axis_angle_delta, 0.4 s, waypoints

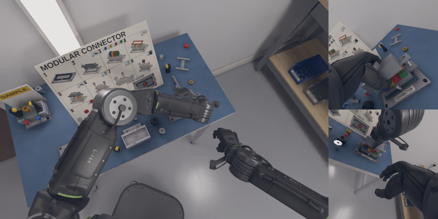R 463 -130 977, 0 0 -100, 92 40 0, 30, tips 13 18 104, 20 61 105, 5 60 105, -8 34 56, -18 33 51. L 598 45 926, 6 6 -100, -69 -72 -9, 33, tips 13 -18 103, 19 -64 104, 5 -63 105, -8 -36 47, -19 -35 42. Base. Camera 242 28 1711, 34 9 -94, 36 -93 4

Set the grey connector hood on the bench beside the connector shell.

right position: 0.0 0.0 0.0; rotation: -0.99 0.09 0.07 0.1; gripper: 3.0; thumb: 0.0 0.0 0.0; index: 0.0 0.0 0.0; middle: 0.0 0.0 0.0; ring: 0.0 0.0 0.0; little: 0.1 0.0 -0.1
left position: -0.1 -0.2 0.4; rotation: -0.10 0.72 0.69 0.1; gripper: 1.8; thumb: 0.2 -1.8 -0.4; index: 0.0 1.1 -0.1; middle: 0.0 1.0 -0.3; ring: 0.0 0.0 0.0; little: 0.0 0.0 0.0
base: 0.0 0.0 0.0
